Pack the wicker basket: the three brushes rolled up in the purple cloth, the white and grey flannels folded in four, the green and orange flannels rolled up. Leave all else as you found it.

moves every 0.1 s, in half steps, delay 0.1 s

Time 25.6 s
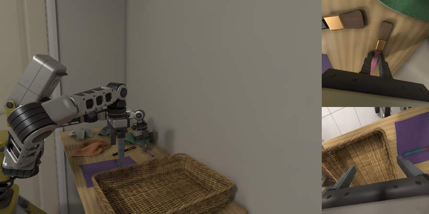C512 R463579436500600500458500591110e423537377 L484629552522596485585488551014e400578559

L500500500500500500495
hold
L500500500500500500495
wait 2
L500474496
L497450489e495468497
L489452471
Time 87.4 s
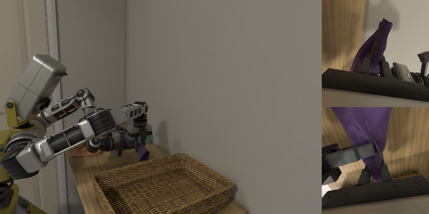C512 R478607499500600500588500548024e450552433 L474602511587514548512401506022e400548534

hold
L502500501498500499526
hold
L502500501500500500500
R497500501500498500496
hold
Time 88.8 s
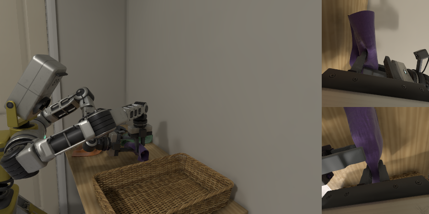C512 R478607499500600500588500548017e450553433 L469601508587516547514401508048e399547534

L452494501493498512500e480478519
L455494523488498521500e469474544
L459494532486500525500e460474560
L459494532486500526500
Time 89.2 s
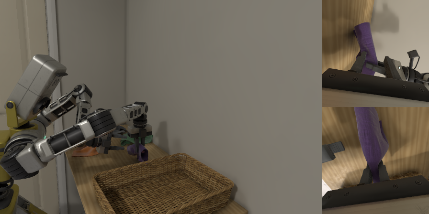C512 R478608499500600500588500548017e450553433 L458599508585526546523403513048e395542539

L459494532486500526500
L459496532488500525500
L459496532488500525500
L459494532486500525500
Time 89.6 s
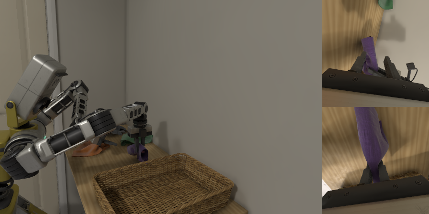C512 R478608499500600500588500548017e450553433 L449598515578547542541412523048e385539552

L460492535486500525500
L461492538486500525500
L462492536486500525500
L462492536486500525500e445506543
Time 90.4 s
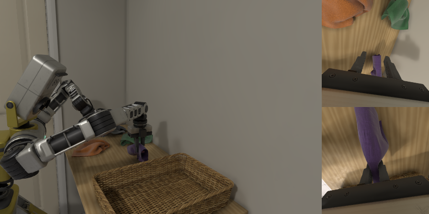C512 R478607499500600500588500548017e450553433 L431595531554579528569439538048e362542575

L462492536487500523500
L464492533487500523500
L479494521
L494498506
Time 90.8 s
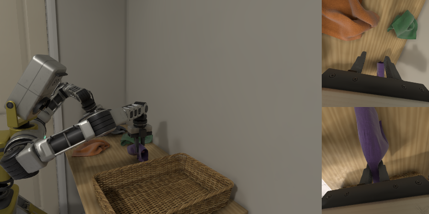C512 R478607499500600500588500548017e450553433 L423593539539590520579456543048e353547581

hold
L500500500500500500500
hold
R502500501
R511504504
R520508509
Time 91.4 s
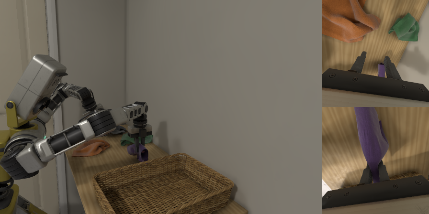C512 R478607500500600500588500548017e450553433 L422592539538590520579457544048e353547581

R525510514502500501500
R525510514
R524516511502500496500
R524524511504500493500
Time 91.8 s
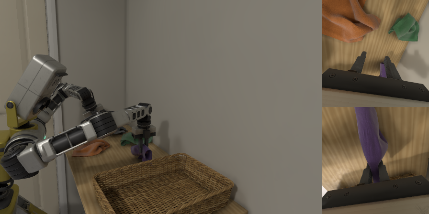C512 R483609502499600500588500548017e450556438 L422592539538590520579457544048e353547581

R525526514504500493500
R523528513504500493500e500510512
R519528511505500491500e502504505
R518528508505500491500
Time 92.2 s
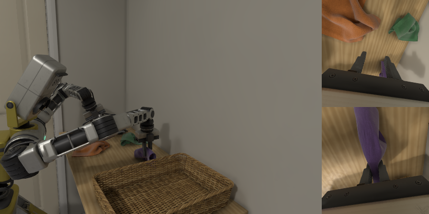C512 R488615505504600503588495548017e451559440 L422593539538590520579457544048e353547581

R518528508506500489500
R516530509506500489500
R514532508507500488500
R511532506508500486500
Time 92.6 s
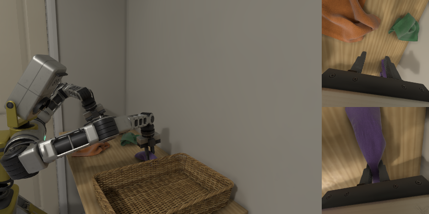C512 R492621507512599507587486548017e452561439 L422592539538590520579457544048e353547581

R508520502
hold
hold
hold
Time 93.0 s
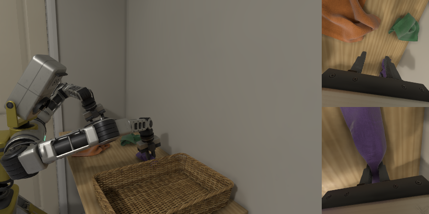C512 R494626507518598510586479547017e453561437 L422592539538590520579457544048e353547581

hold
R500500500508500486500
R500500500513500473500
R500500500516502470500
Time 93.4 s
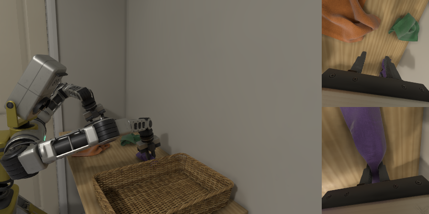C512 R494626507522597512585475547017e453560436 L422593539538590520579457544048e353547581

R500500500516502470500
R500500500515500472500
R498500499515500472500e496484477
R498500499515500472500e501496478
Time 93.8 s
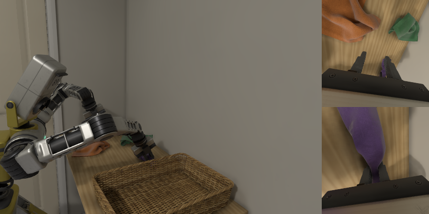C512 R494626507543587523577451542017e452554429 L422592539538590520579457544048e353547581

R498498499514500471500e506510476
R500496500514500471500e510518478
R500496500515500472500
R500496500516500470500
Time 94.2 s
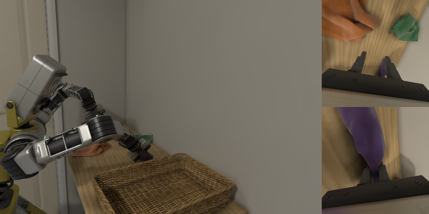C512 R493626507560573532564432535017e453556424 L422592539538590520579457544048e353547581

R500496500515500472510
R502496501510500482506
R502496501
R502494501500500500505
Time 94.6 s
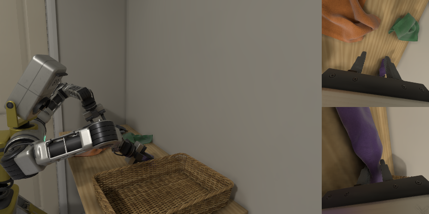C512 R493625507572557539550418528023e454559422 L422592539538590520579457544048e353547581

R504494502500500500511
R504494502
R500494500500500500506
R491490495499500502500
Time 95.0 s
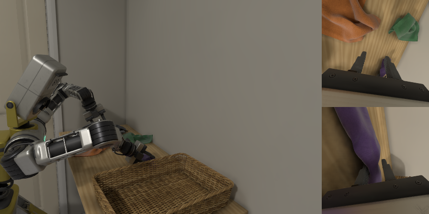C512 R494624507572557539550418527034e454559422 L422592539538590520579457544048e353547581

R482486490498500504500
R477482487497500505500
R476482489
R476482489498500504500
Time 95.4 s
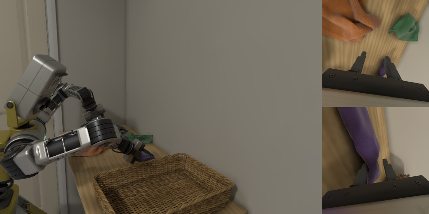C512 R490621506571559539552419528040e453556420 L422592539538590520579457544048e353547581

R478484490497500505540
R486484497492500514500
R495484504487500523500
R499482511486500526500e486474517
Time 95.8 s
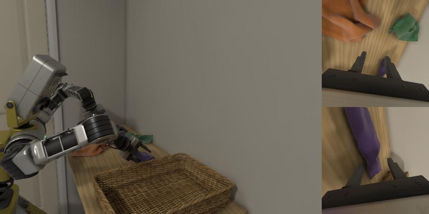C512 R486617504567564537556423531078e451552418 L422592539538590520579457544048e353547581

R498484512486500526500
R497484510486500525500 L500500500
R497484510486500525500
R497484510486500526500
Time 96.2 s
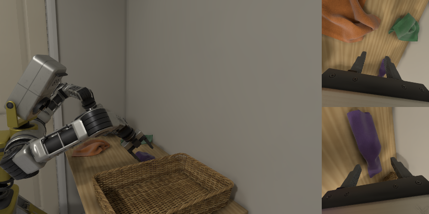C512 R486614506553580529570439538080e449548421 L422592539538590520579457544048e353547581

R497484510486500526500
R497486510486500526500
R497486510486500525500
R499490506494500515500
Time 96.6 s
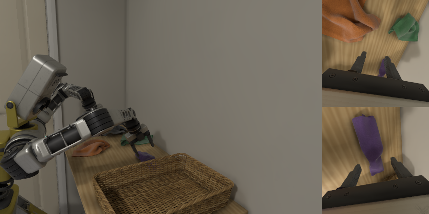C512 R485610508536591519580459544080e450550428 L422592539538590520579457544048e353547581

hold
R501500498500500500500
hold
L500502504497500501540
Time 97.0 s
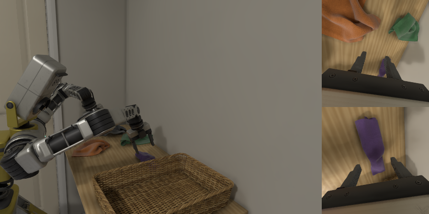C512 R485609509530594517582466545080e450551430 L422592539538590520579457544048e353547581

L489506528487500502540
L479508555477498504540e438548539
L473510570471498502500e422558537
L473512570471498502500e424560531
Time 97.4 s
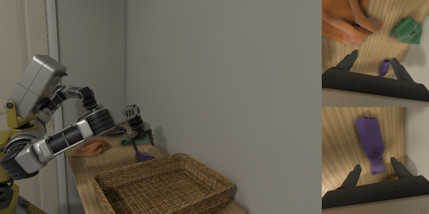C512 R485609509530594517582466545080e450551430 L420594545536592512580463548090e346553586

L474512568471498502500
L474512568471498502500
L474512568471498502500
L474510568471498502500
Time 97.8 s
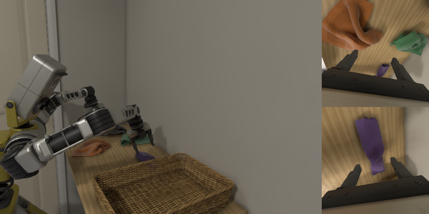C512 R485609509530594517582466545080e450551430 L414596560535593491579475556090e331566591

L475510566471498502500
L475510562474498502500
L485508540486498501500
hold
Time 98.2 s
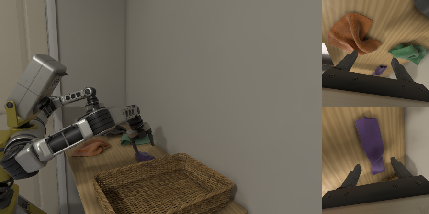C512 R485609509530594517582466545080e450551430 L408598575534590472579489561090e322574591

R500500500 L500500500500500500500
hold
hold
R504512509495500509516
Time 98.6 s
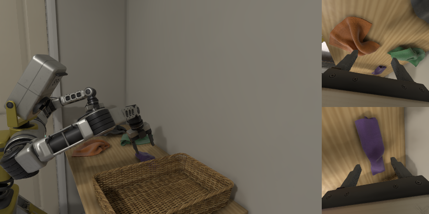C512 R485609509530594517582466545080e450551430 L408599577534589470579491561090e321575591

R505522519490500518500
R505528523488500521500
R505526523488500521500
R506528522489500519500
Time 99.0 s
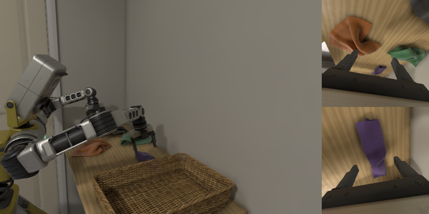C512 R486612512520597511585477547096e450556438 L408599577534589470579491561090e321575591

R506528522490500518500
R503532515493500512500
R502536508496500507500
R504538505498500504500
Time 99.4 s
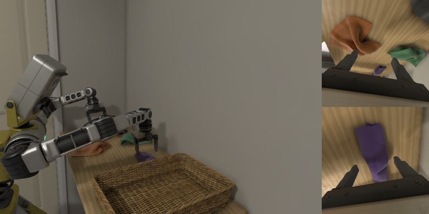C512 R487619517507600504587492548096e448564451 L408599577534589470579491561090e321575591

R503536506498500504500
R503532504496500503500
R500526500496500503497
R498514499
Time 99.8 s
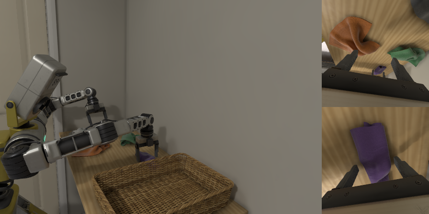C512 R487627518504600502588496548096e448570455 L408599577534589470579491561090e321575591

R496506498499500502497
R496500498
R496500498502502501497
R496500498
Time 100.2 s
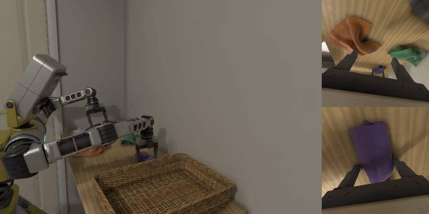C512 R487629517503600501588497548090e448571455 L408599577534589470579491561090e321575591

R496500498500500500497
R496500498
R495500497499500502497
R495500497499500502500
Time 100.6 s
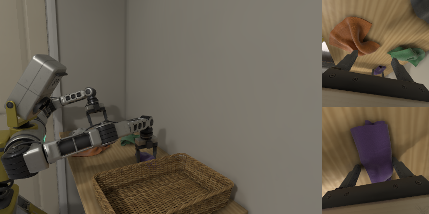C512 R486629517502600501588497548084e448570454 L408599577534589470579491561090e321575591

R496502498499500502497
R496502498
R496502498500500500497
hold
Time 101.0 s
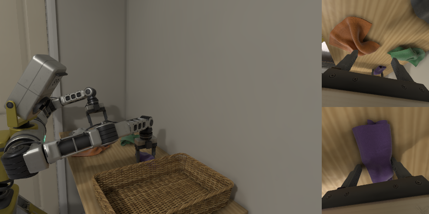C512 R485629516501600501588499548078e449570453 L408599577534589470579491561090e321575591

R498500499500500500497
hold
R500498500500500500497
hold
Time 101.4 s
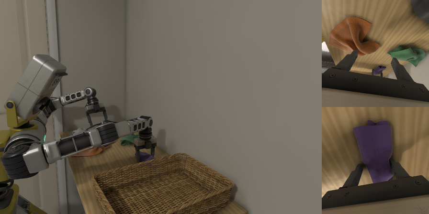C512 R484629516501600501588498548072e449570453 L408599577534589470579491561090e321575591

R500500500500500500497
hold
R500500500500500500497
hold
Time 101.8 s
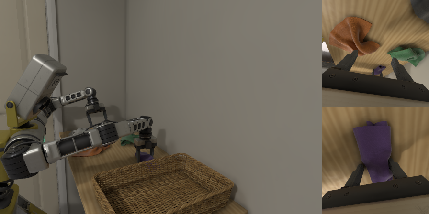C512 R484629516502600501588498548066e449570453 L408599577534589470579491561090e321575591

R500500500500500500497
hold
R500500500500500500497
hold
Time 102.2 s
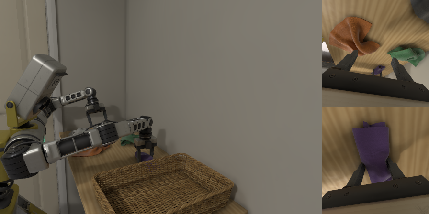C512 R484629516502600501588498548060e449570453 L408599577534589470579491561090e321575591

R500500500500500500497
hold
R500500500500500500497
hold
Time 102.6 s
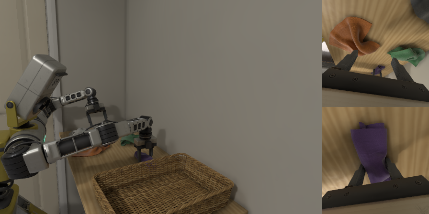C512 R484629516502600501588498548054e449570453 L408599577534589470579491561090e321575591

R500500500500500500497
hold
R500502500500500500497
hold
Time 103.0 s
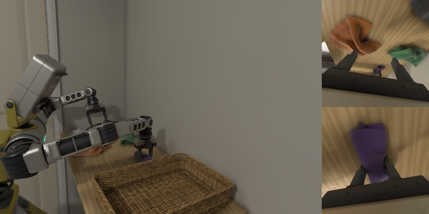C512 R484629516502600501588498548048e449570453 L408599577534589470579491561090e321575591

R500500500499500502497
hold
R500500500500500500497
hold
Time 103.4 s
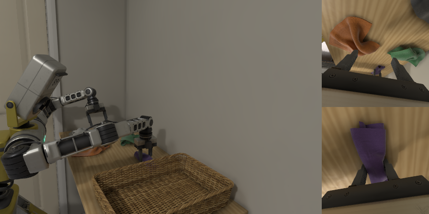C512 R485629516501600501588499548042e449570453 L408599577534589470579491561090e321575591

R500500500500500500497
hold
hold
hold
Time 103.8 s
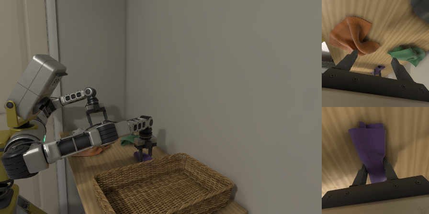C512 R485629516501600501588499548040e449570453 L408599577534589470579491561090e321575591

hold
hold
R500496500
R500492500
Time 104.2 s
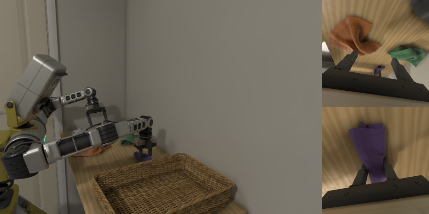C512 R485629516501600501588499548040e449570453 L408599577534589470579491561090e321575591

R500488500501498498500
R500486500
R496474498500500500500
R491464495499500502500
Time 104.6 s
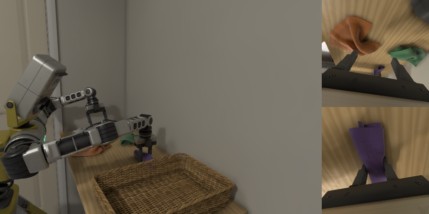C512 R484626516502600501588498548040e449569453 L408599577534589470579491561090e321575591

R489460494498500504497
R489462494
R483468493
R482478490500500500497
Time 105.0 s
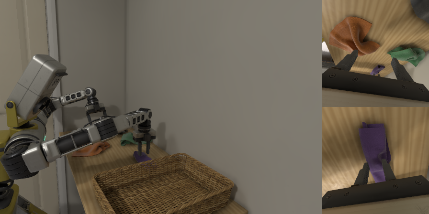C512 R482618515500600500588500548035e448565452 L408599577534589470579491561090e321575591

hold
R498498499500500500497
hold
R500500500500500500497
